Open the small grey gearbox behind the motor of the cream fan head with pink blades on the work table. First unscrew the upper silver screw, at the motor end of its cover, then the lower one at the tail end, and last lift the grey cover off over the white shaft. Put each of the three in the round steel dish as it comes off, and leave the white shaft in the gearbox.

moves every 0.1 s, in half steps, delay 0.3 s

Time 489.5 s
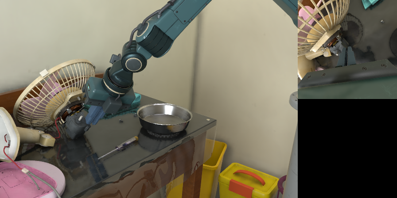C520 R470589461454582534578518560005

R500500500545418466500
R500500500545418466500
R500500500545420466500
R500500500545420466500
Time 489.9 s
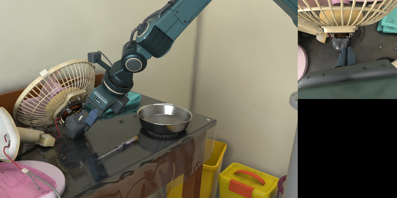C520 R470589461454582534530478593005

R500500500545418466500
R500500500545420466500
R500500500545420466500
R500500500546418465500
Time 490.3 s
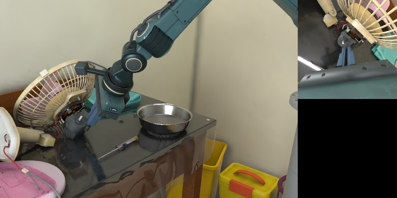C520 R470589461454582534461447575005

R500500500545418466500
R500500500545420466500
R500500500545420466500
R500500500545418466500
